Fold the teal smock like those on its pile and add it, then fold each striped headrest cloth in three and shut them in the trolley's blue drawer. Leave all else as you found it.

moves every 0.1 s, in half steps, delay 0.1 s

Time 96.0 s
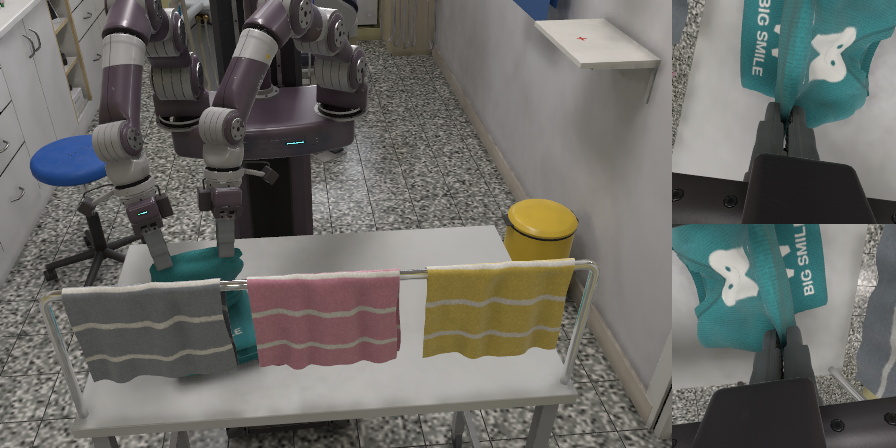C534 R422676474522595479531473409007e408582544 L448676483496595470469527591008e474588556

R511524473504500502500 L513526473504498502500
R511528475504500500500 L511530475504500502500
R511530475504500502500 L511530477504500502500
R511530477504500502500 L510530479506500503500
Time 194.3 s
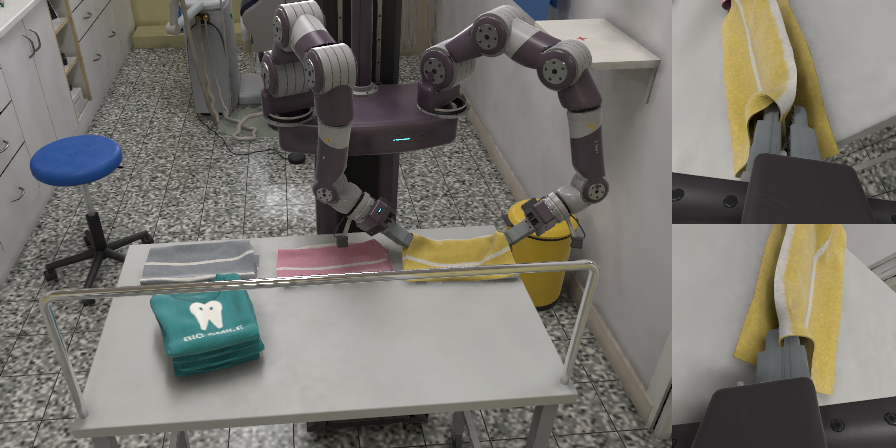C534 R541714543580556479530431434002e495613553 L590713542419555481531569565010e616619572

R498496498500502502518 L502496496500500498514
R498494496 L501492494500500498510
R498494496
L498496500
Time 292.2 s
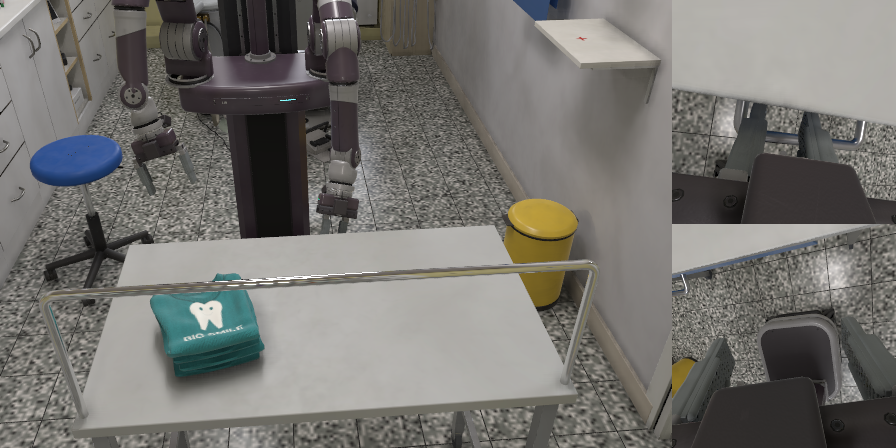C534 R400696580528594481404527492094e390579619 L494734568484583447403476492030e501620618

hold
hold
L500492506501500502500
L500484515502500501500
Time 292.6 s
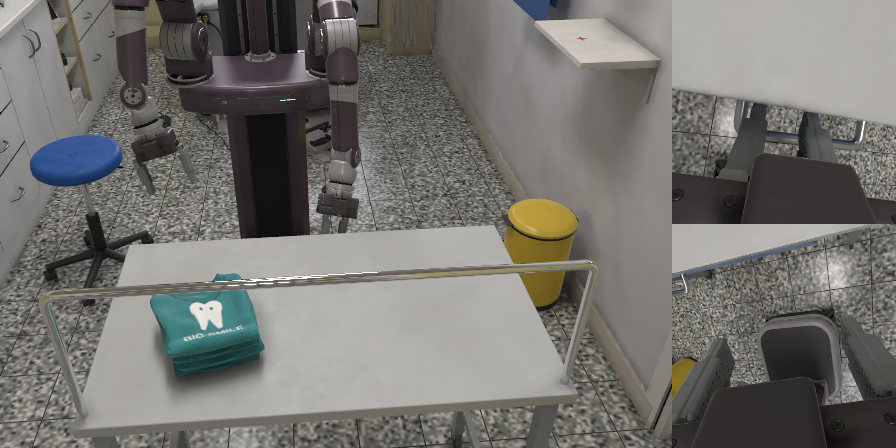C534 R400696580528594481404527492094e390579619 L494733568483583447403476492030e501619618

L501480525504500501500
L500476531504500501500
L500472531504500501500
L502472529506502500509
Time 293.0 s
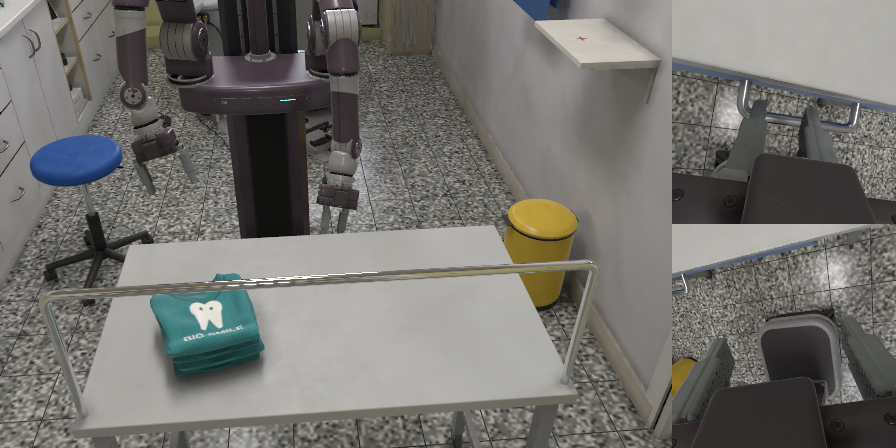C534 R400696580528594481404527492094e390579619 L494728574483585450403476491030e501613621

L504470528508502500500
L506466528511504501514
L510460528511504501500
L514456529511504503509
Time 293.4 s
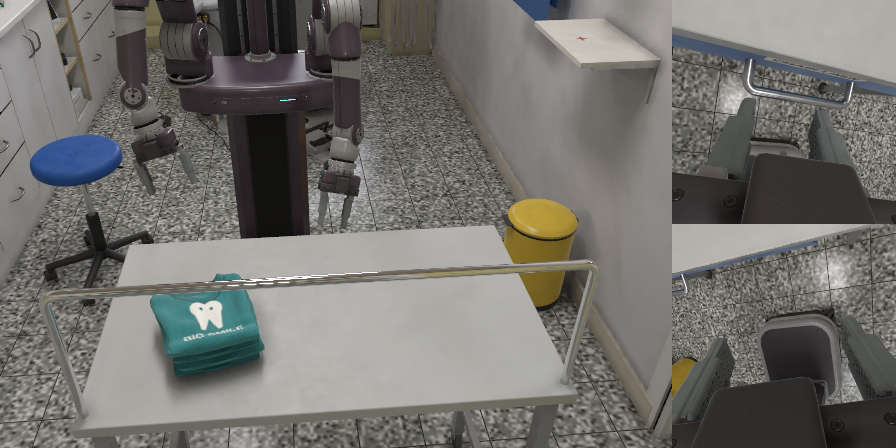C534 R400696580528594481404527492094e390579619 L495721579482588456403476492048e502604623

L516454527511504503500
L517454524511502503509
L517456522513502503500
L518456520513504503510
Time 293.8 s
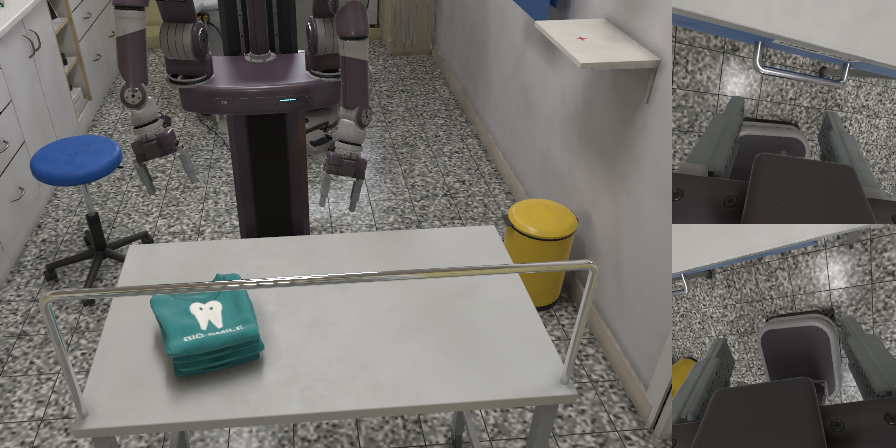C534 R400696580528594481404527492094e390579619 L499712585479591463404474492066e506593624

L519456516511504501500
L520456513511502501509
L520456511509502502500
L520458511509504504509
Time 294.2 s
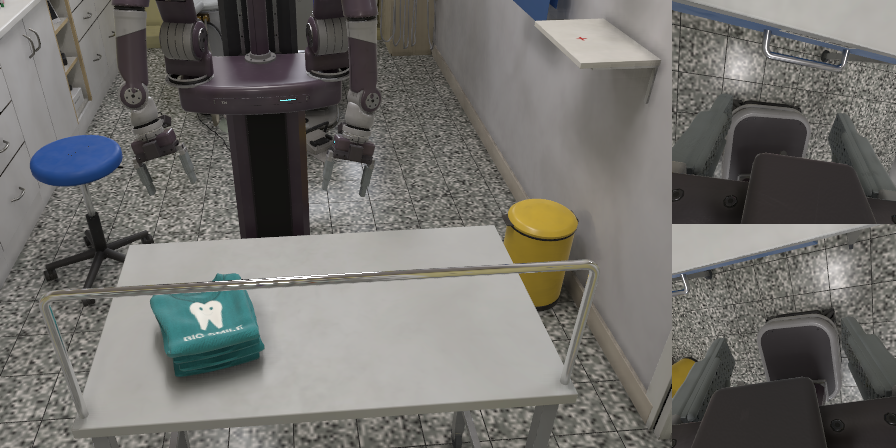C534 R400696580528594481404527492094e390579619 L503701588477593471404473492094e509583624

L519464509509504504500
L517472508509502502500
L510484506506500500500
hold
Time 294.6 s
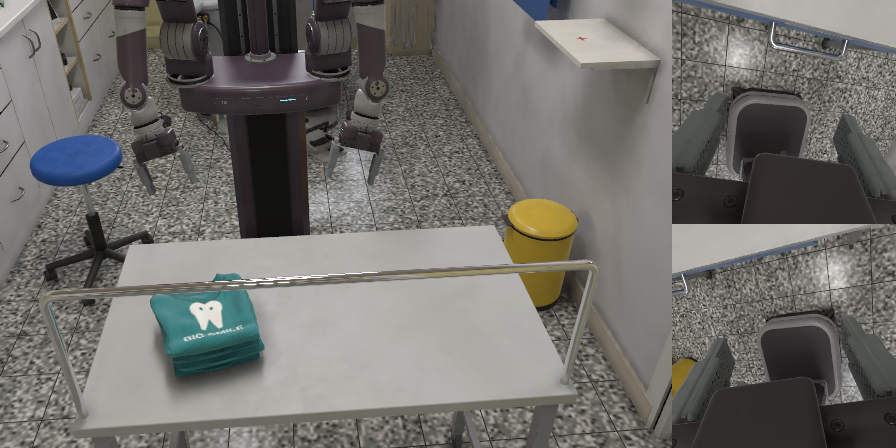C534 R400696580528594481404527492094e390579619 L506696589475594476404473492094e512577624

hold
hold
hold
hold
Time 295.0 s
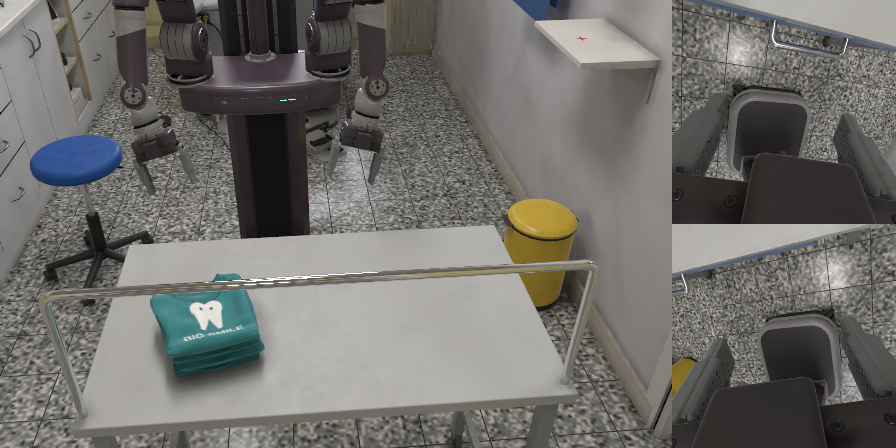C534 R400696580528594481404527492094e390579619 L506696589475594477404473492094e512577624

hold
hold
hold
hold
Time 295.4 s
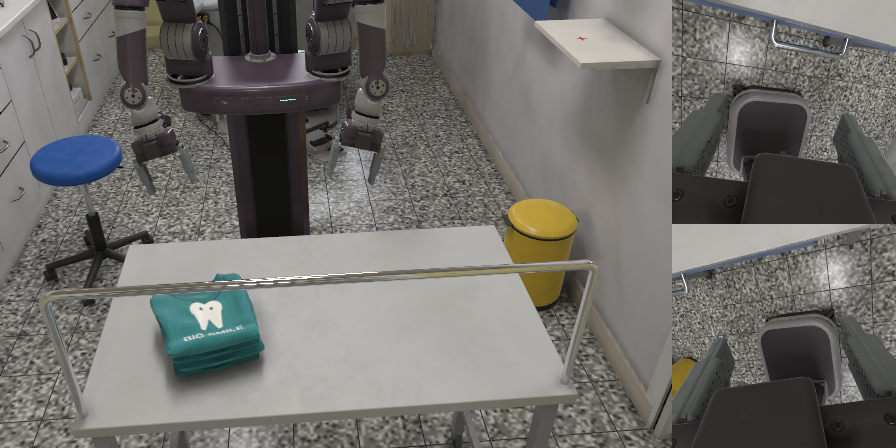C534 R400696580528594481404527492094e390579619 L506696589475594477404473492094e512577624

done
